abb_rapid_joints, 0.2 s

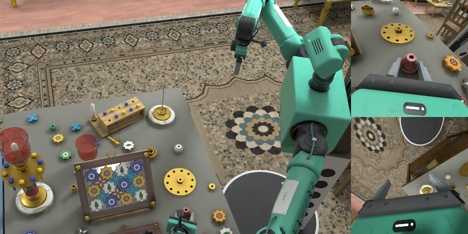R joints 110 59 -79 136 -62 101 -99, 355 -227 1127, 0 0 -100, 0 100 0, 110. L joints 84 73 -122 87 -20 65 -121, 479 394 818, -8 -86 -50, -100 9 -1, 46. Torso joints 608. Base. Camera 503 1182 2298, 5 -66 -75, -99 -15 7
T_ROB_R: MoveAbsJ [110.2,58.9,-78.8,136.2,-61.9,101.2,-98.9], vmax, fine, tool0;
T_ROB_R: g_MoveTo 110.0;
T_ROB_L: MoveAbsJ [84.1,72.9,-121.7,87.0,-20.0,65.2,-120.8], vmax, fine, tool0;
T_ROB_L: g_MoveTo 45.8;
Set_torso [607.9];
Set_base [0.0,0.0,0.0];

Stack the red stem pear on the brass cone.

T_ROB_L: MoveAbsJ [83.9,73.0,-121.5,87.0,-19.6,65.2,-121.4], vmax, fine, tool0;
T_ROB_L: g_MoveTo 37.8;
